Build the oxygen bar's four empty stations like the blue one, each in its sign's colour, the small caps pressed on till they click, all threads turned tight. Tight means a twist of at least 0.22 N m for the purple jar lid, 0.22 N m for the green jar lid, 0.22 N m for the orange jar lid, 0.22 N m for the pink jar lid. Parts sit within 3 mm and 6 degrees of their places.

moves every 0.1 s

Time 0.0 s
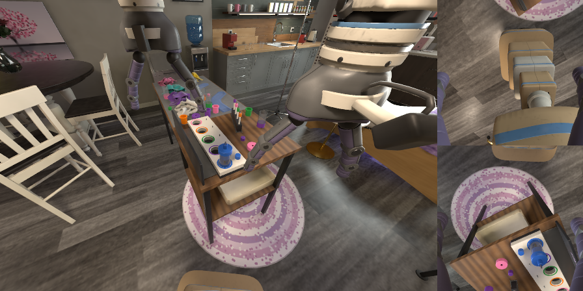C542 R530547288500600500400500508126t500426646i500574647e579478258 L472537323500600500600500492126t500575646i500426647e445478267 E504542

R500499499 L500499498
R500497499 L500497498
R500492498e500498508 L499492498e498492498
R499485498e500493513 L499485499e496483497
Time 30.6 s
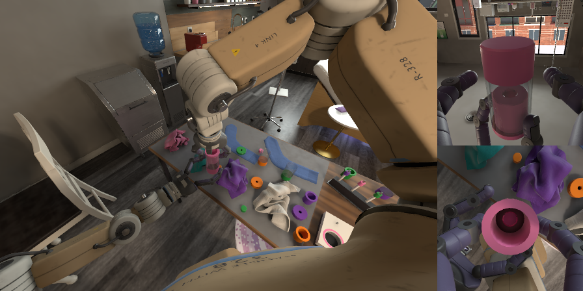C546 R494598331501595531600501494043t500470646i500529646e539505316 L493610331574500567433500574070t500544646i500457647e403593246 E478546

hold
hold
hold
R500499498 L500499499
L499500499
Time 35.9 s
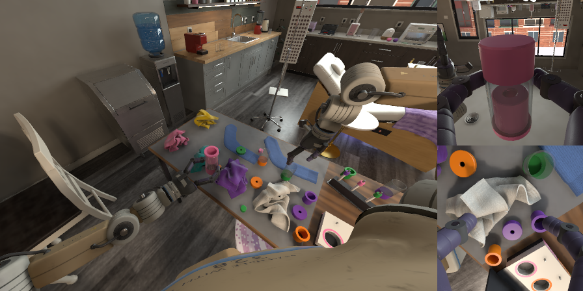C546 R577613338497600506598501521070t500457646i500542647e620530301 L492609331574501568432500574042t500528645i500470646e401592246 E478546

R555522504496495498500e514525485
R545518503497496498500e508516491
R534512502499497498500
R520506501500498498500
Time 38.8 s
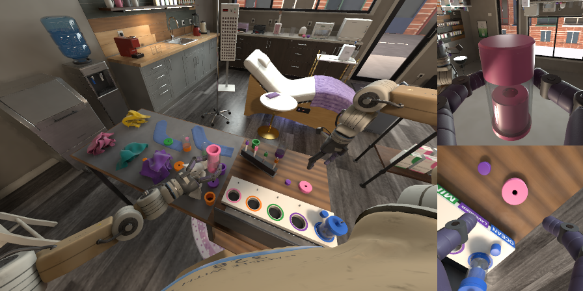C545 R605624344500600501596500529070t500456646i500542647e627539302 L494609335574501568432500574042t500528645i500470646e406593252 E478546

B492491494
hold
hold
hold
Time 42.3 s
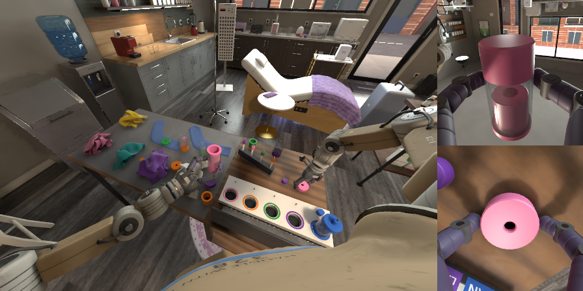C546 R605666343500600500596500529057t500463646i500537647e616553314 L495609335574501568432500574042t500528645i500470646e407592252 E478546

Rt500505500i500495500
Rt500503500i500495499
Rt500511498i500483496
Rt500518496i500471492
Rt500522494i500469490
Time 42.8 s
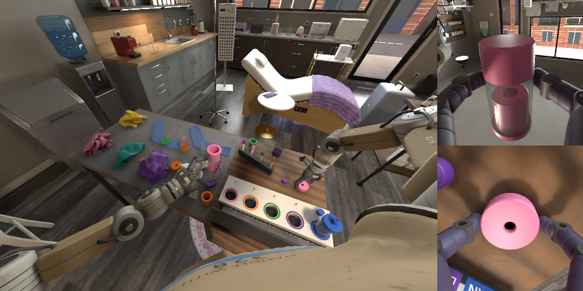C546 R605666343500600500596500529053t500465646i500534646e616553314 L495609335574501568432500574042t500528645i500470646e407592252 E478546

Rt500523494i500468491
hold
hold
R501491502i500468490
R499478502
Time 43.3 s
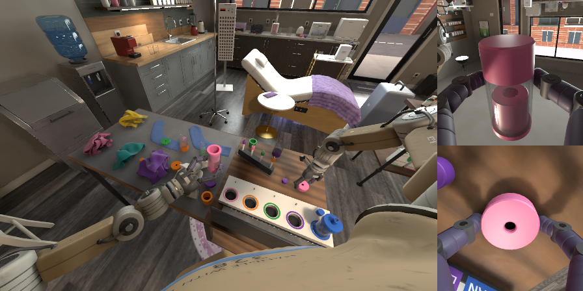C546 R605664343500600501596500529052t500466646i500534646e617552313 L495609335574501568432500574042t500528645i500470646e407592252 E478546

R494463501499498500500 L500501502
R486452501499495500500
R475449500499492500500
R465450500499490501500
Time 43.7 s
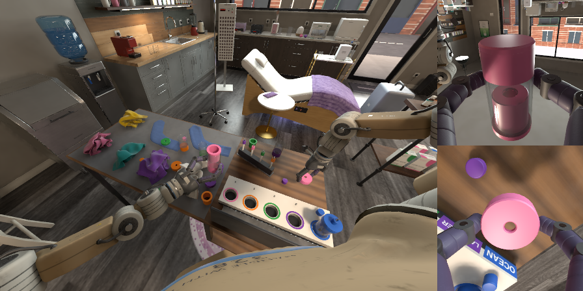C546 R599645343500600501594500534052t500466646i500534646e623544308 L495609335574501568432500574042t500528645i500470646e407592252 E478546

R456455499499488501500 Lt500472490i500543480
R451461498499486500500
R446464498499484500500
R446466498499484500500e471477527
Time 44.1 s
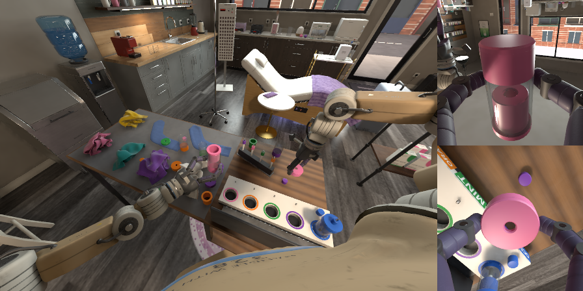C546 R582629341499600501587500550052t500466646i500534646e619539312 L495609335574501568432500574042t500528645i500470646e407592252 E478546

R445466498499485501500e464468528
R446467497499485501500e460464526
R445466497499484501500e453460524
R446467498499484501500e450461520
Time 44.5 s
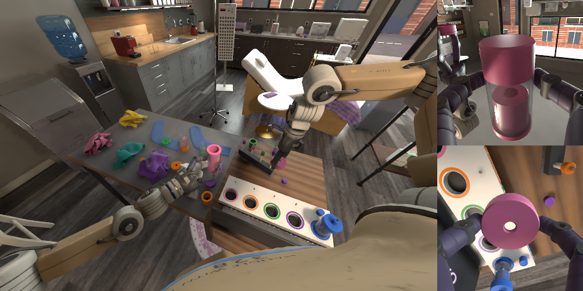C546 R556612339499600501572500570052t500466646i500534646e606526322 L495609335574501568432500574042t500529645i500470646e407592252 E478546

R445466498498484501500e446459515
R445466498499485501500e444461509
R445466498499485501500e443464505
R446467498499485501500
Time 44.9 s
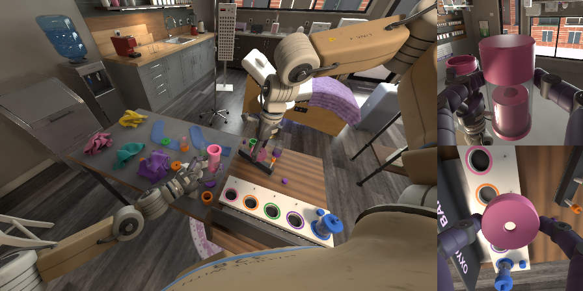C546 R536599338498600500557501582052t500466646i500534646e586512326 L495609335574501568432500574042t500529645i500470646e407592252 E478546

R446467498499484501500e441467494
R446469498499484501500e440468488
R447473498500485501500e440475486
R451479498500486501500
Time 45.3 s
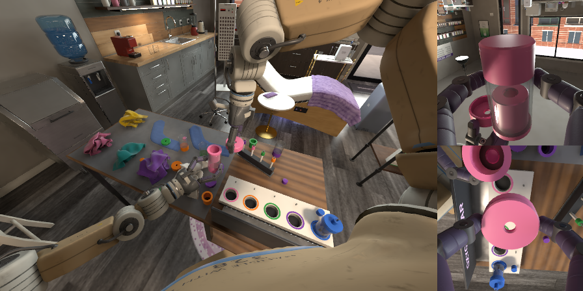C546 R510584336498600499534502594052t500466646i500534646e565501323 L496609335574501568432500574042t500529645i500470646e408592252 E478546

R464494499499490501500
R477505500500493501500
R492508502500497501500
hold
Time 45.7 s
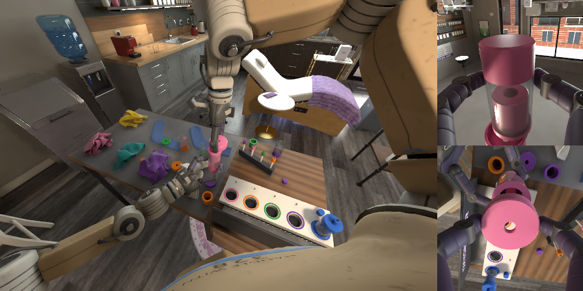C546 R500583335498600498523502597052t500466646i500534646e556501322 L496609335574501568432500574042t500529645i500470646e408592253 E478546

R501502502
hold
R500502502
R497507504
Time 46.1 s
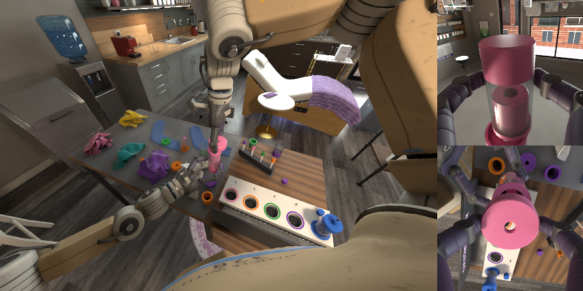C546 R499583334497600498523503597052t500466646i500534646e555501322 L496609335574501568432500574042t500529645i500470646e408592252 E478546

R495513505
R495515504499500500500
R497515503
R499514502
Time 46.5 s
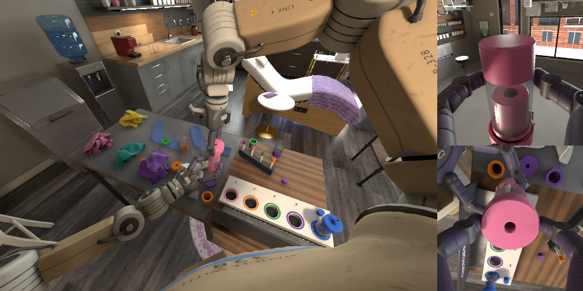C546 R497588335498600497523503597052t500466646i500534646e553504323 L496609335574501568432500574042t500529645i500470646e408592252 E478546

R501511502
R501507502
hold
L501501502
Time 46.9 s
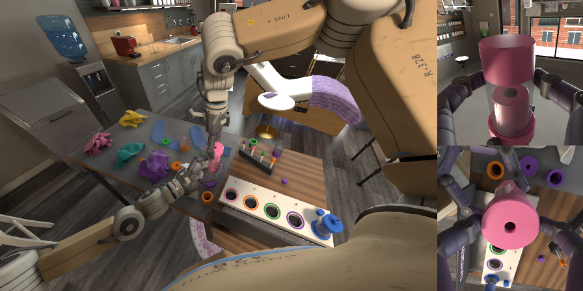C546 R497591335498600497523503597052t500466646i500534646e552505324 L496609335574501568432500574042t500529645i500470646e408593252 E478546

hold
R501502502500502500500t500526492i500463487
R501502502500512499500t500530490i500458484
R501502502500525499500t500531490i500457483
R501502502499539499500
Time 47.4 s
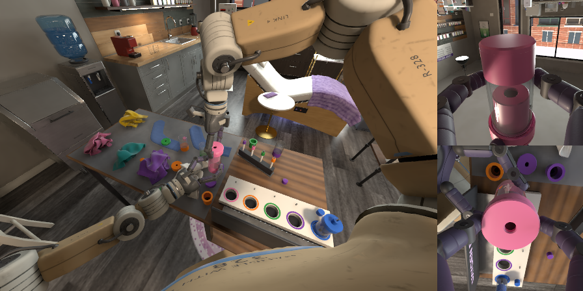C546 R497591335498600497539503592051t500466645i500534646e552506324 L496609335574501568432500574042t500529645i500470646e408593252 E478546

R501502502499550499500
R501502502499554499500e488499496
R501502501499555499500
R501502501499555499500e486497495
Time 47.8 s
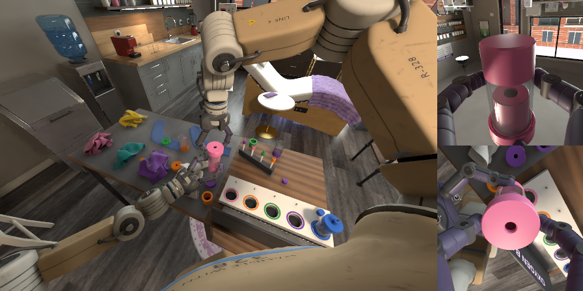C546 R497591335497600498591503541051t500466645i500534646e553508325 L496609335574501568432500574042t500529645i500470646e408592252 E478546

R501502501499556498500
R501502502499554498500e485497494
R500503502499556499500
R500502502499556499500e486496494
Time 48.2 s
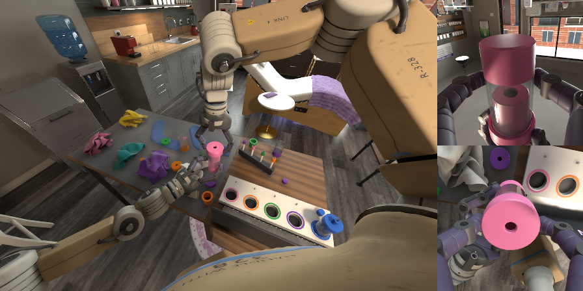C546 R497591335498600498593501464051t500466645i500534646e552508325 L496609335574501568432500574042t500529645i500470646e408592252 E478546

R501502502499556499500
R501502502499555499500e485497495
R501503502499555499500e485498495
R501502502499554499500e485496494
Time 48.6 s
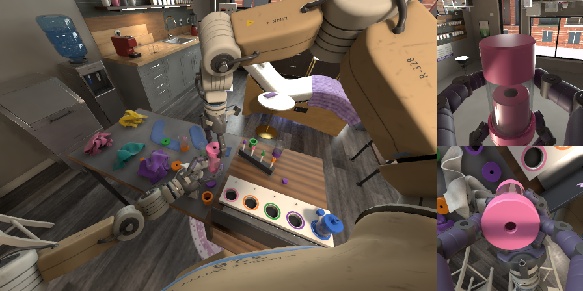C546 R496591335498600499548500412051t500466645i500534646e552508325 L496609335574501568432500574042t500529645i500470646e408592252 E478546

R501502502499555499500
R501502502499556499500e485498495
R501502503498556499500
R500502503498555499500e485498495
